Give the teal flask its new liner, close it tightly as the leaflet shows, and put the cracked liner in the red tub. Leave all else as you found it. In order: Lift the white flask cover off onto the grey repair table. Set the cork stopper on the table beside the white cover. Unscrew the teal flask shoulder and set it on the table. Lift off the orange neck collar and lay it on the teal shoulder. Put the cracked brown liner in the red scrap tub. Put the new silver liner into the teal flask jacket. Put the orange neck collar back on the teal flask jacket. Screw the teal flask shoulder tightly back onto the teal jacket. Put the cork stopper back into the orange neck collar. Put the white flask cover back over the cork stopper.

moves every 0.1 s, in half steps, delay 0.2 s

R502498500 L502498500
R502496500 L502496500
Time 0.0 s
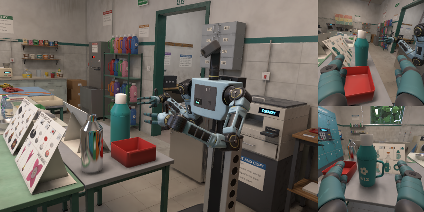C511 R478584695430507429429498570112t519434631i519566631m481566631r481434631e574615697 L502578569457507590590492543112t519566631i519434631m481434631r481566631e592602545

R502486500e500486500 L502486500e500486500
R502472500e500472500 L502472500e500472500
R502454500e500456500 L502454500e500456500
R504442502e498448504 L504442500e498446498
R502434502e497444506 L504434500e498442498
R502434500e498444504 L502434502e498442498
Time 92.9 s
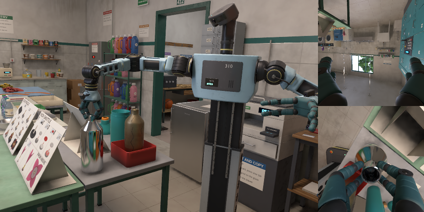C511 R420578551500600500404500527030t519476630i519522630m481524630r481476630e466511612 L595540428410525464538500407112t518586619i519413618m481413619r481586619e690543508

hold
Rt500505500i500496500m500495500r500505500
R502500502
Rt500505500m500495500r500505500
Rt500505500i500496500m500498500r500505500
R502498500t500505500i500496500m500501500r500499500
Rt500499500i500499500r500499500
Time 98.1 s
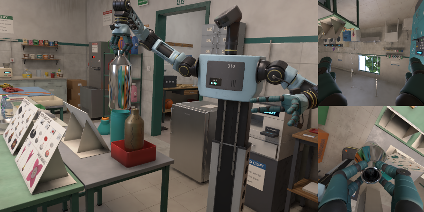C511 R456497569500600499408500540017t520484629i519517630m481520631r481480631e490478629 L588540444406525476524500403112t518586619i519413618m481413619r481586619e694544510

B462510460
B476506475
hold
hold
hold
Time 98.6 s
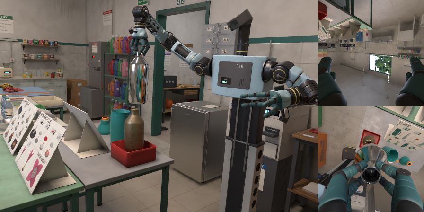C511 R474497608500600499416500554017t520484629i519517630m481520631r481480631e516477660 L584540463403524492508500400112t518586619i519413618m481413619r481586619e697543510

hold
hold
hold
hold
R504496500
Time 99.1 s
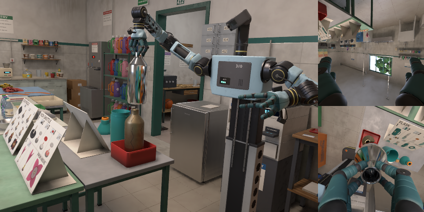C511 R472498607500600500416500555017t520484629i519517630m481520631r481480631e516478661 L582541462403525492508500400112t518586619i519413618m481413619r481586619e697543510

hold
hold
hold
hold
hold
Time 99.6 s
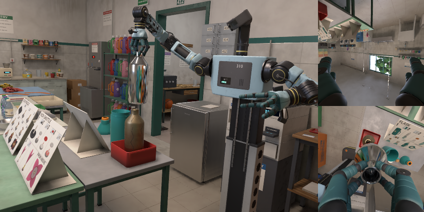C511 R472498607500600500416500555017t520484629i519517630m481520631r481480631e516477660 L582540462403525492508500400112t518586619i519413618m481413619r481586619e697543510

B500497499
B501490496
B501480493
B501470490
B502461487
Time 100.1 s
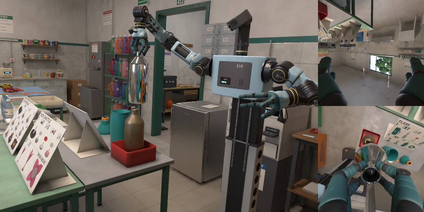C511 R473497609500600500416500555017t520484629i519517630m481520631r481480631e515477662 L581540463403524493508501400112t518586619i519413618m481413619r481586619e695543511

R495500514 B502453484
B502447481
B502442480
B502438479
B502435478
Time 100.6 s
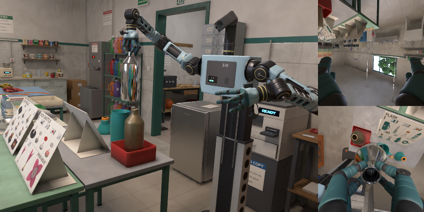C511 R456498632500600500419500559017t520484629i519517630m481520631r481480631e503478682 L558540481403525498503500400112t518586619i519413618m481413619r481586619e675543522

B502435477
B503436477
B502438478
B502442480
B502448482
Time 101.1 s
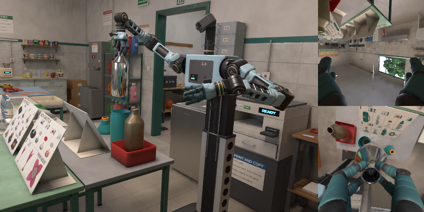C511 R435498669500600500424500565017t520484629i519517630m481520631r481480631e486477715 L525540510403525505495500400112t518586619i519413618m481413619r481586619e645543542

B502455484
B502462487
B501471490
B501480493
B501490497
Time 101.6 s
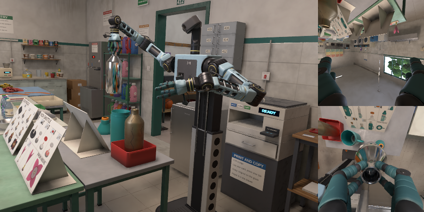C511 R421498699500600499429500570017t520484629i519517630m481520631r481480631e475477742 L500540536404525511488500401112t518586619i519413618m481413619r481586619e622544559

hold
hold
hold
hold
hold
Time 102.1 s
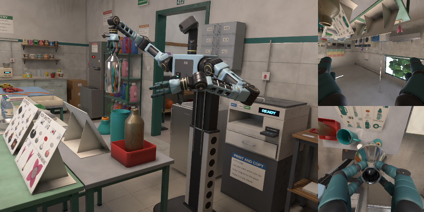C511 R418497705500600500429500571017t520484629i519517630m481520631r481480631e472477747 L496540540404525513487500401112t518586619i519413618m481413619r481586619e618544563

R507504489500492500500
R518508464500482500500
R531516431500470500500
R542520408500462500500
R547526394500456500500
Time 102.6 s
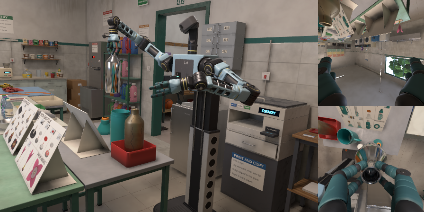C511 R419498703500600500427500568017t520484629i519517630m481520631r481480631e472477747 L495540541404525513487500401112t518586619i519413618m481413619r481586619e618543563

R549528390498452500500e488486463
R547530390498450500500e488484457
R547530390498450500500e487484450
R547530390498450500500e484486444
R549530390498450500500e484488438
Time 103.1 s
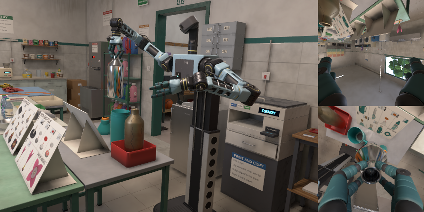C511 R427504683500600501410500544017t520484629i519517630m481520631r481480631e470476741 L496540540404525513487500401112t518586619i519413618m481413619r481586619e618543563

R547530392498452500500e485488434
R545528398498454500500e487490434
R539524411498460498500e488494438
R533518429498466498500e491496447
R525512448498476500500
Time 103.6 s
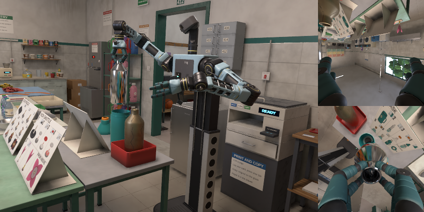C511 R436511660500600501401500511017t520484629i519517630m481520631r481480631e467473729 L496540540404525513487500401112t518586619i519413618m481413619r481586619e618543563

R517508468498484500500
R510502483
R505500494498496500500
hold
hold
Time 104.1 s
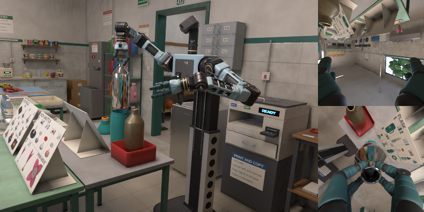C511 R441514649500600501400500494017t520484629i519517630m481520631r481480631e466472721 L496540540404525513487500401112t518586619i519413618m481413619r481586619e618543563

hold
hold
hold
R502496504
hold
R501496506
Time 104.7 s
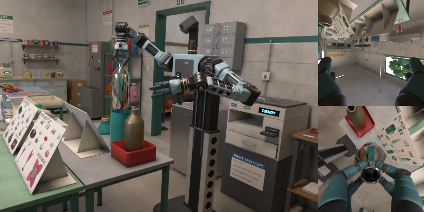C511 R441514649500600500400500493017t520484629i519517630m481520631r481480631e465472721 L496540540404525513487500401112t518586619i519413618m481413619r481586619e618543563

hold
R502496504
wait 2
R504512504
R505526507
R505536509
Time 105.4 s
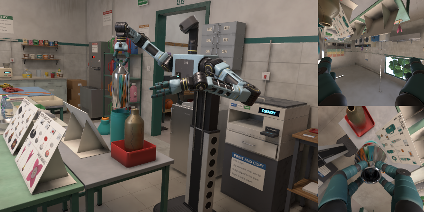C511 R441514649500600500400500493017t520484629i519517630m481520631r481480631e465472721 L496540540404525513487500401112t518586619i519413618m481413619r481586619e618543563

R503538506
R504540504
R502546502
R502566502e489518505
R502588502e487522505
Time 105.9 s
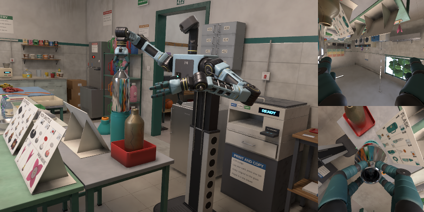C511 R441522650500600500400500493017t520484629i519517630m481520631r481480631e464475723 L496540540404525513487500401112t518586619i519413618m481413619r481586619e618543563

R504608502e484530502
R504618502e480536500
R504624502e478540496
R504626502e479540492
R504626502e479540488
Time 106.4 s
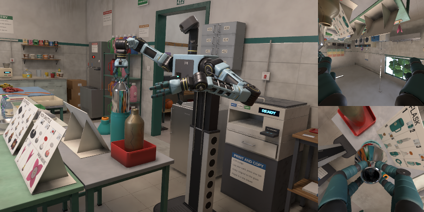C511 R441542649500600501400500493017t520484629i519517630m481520631r481480631e461480723 L496540540404525513487500401112t518586619i519413618m481413619r481586619e618544563

R504620502
R504602502
R504580502e481548492
R502558502
R502542500
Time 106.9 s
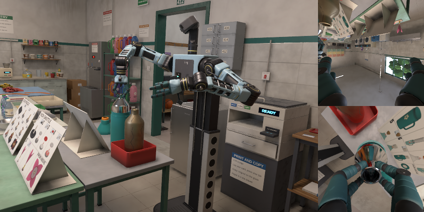C511 R442567649500600501400500493017t520484629i519517630m481520631r481480631e457488721 L496540540404525513487500401112t518586619i519413618m481413619r481586619e618544563

R502524500
hold
hold
R502498502
hold
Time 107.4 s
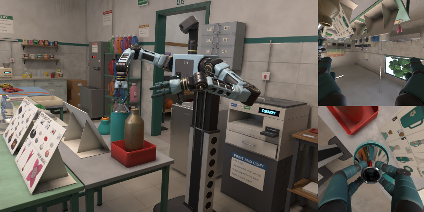C511 R442574649500600500400500493017t520484629i519517630m481520631r481480631e455493720 L496540540404525513487500401112t518586619i519413618m481413619r481586619e618543563

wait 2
Rt499519491i500469483m500466482r500534482
Rt499510495i500479490m500476489r500524489
R502496502t499493501i500501499m500498498r500502498
Rt499481502i500517501m500514500r500486500
Rt499480501i500520501m500517500r500484500
R502494502t499483501i500520501m500517501r500484501
R502478504t499494500i500510500m500508500r500492500
R499458506i500502500
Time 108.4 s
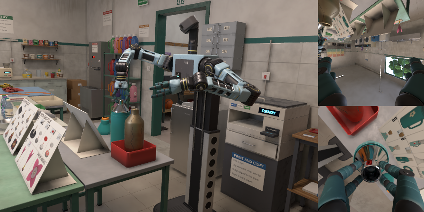C511 R442574649500600500400500493043t519469631i519528631m481529630r481471631e455493720 L496540540404524513487500401112t518586619i519413618m481413619r481586619e618543563

R494442518498502504500t500502500
R484442535495508508500r500501500
R467458563491516513500
R453480592488522517500e522522603
R441512609490528515500e523544609
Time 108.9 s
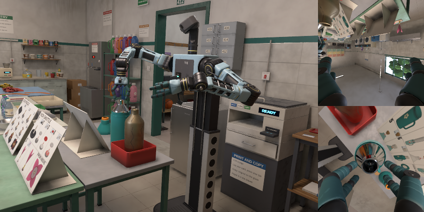C511 R441567651498600499400498495057t518463631i519537631m481537631r481463631e456491724 L496540540404524513487500401112t518586619i519413618m481413619r481586619e618543563

R438538614493530511500e524562601
R436562612497532506500
R439574606500532500500
R441582603502532496500e516554544
R444586601503532492500
